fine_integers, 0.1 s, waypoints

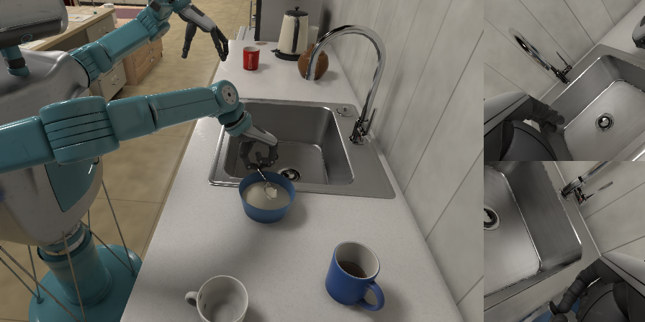R 663 -22 68, 5 -21 -98, 94 35 -3, 0, tips 18 35 107, 19 53 108, 6 38 69. L 473 276 249, 0 0 -100, -100 0 0, 96, tips 15 12 123, 21 -106 124, 4 -106 125. Camera 651 -619 560, -5 79 -61, 100 8 3
66259,-2223,6841,16864,24454,-2174,0,1830,3473,10684,1949,5331,10798,561,3767,6865,47325,27636,24920,-22230,22193,2,9600,1521,1197,12310,2117,-10567,12423,410,-10621,12529

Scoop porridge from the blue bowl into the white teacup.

66248,-2018,7044,16870,24399,-2070,0,1821,3848,10524,1983,5002,10559,560,3760,6866,47357,27621,24879,-22233,22195,-12,9600,1521,1197,12310,2117,-10567,12423,410,-10621,12529
